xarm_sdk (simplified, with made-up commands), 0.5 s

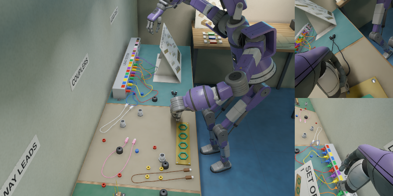R 502 -239 331, 1 -1 -100, 94 35 1, 23, tips 15 27 125, 24 66 125, 6 66 125, -10 40 66. L 498 252 4, -1 -2 -100, 25 97 -3, 0, tips 18 -40 108, 19 -52 109, 6 -44 65, -10 -42 57. Base. Camera 912 1251 966, -19 -77 -60, -97 24 -1
right.set_servo_cartesian([502.1, -238.6, 331.4, 179.5, 0.6, 110.7])
right.set_gripper_position(205)
right.move_thumb(14.5, 27.5, 124.6)
right.move_index(24.0, 65.6, 125.4)
right.move_middle(6.1, 65.6, 125.2)
right.move_ring(-10.0, 40.1, 66.3)
left.set_servo_cartesian([497.6, 252.1, 4.5, -178.5, -0.3, 165.6])
left.set_gripper_position(0)
left.move_thumb(17.7, -39.7, 107.5)
left.move_index(18.9, -52.2, 108.7)
left.move_middle(6.3, -44.4, 64.8)
left.move_ring(-9.9, -42.2, 57.1)
base.move(0.0, 0.0, 0.0)

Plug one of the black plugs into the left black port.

right.set_servo_cartesian([502.2, -238.7, 331.4, 179.5, 0.6, 110.6])
right.move_thumb(14.7, 27.4, 124.7)
right.move_index(23.7, 64.7, 125.4)
right.move_middle(6.0, 66.3, 125.3)
right.move_ring(-10.0, 40.0, 66.4)
left.set_servo_cartesian([497.7, 252.1, 4.8, -178.6, -0.3, 165.6])
left.set_gripper_position(67)
left.move_thumb(17.7, -30.8, 106.1)
left.move_index(18.0, -62.8, 107.3)
left.move_middle(6.3, -44.4, 69.8)
left.move_ring(-9.8, -40.2, 65.5)
base.move(0.1, -0.1, 0.0)
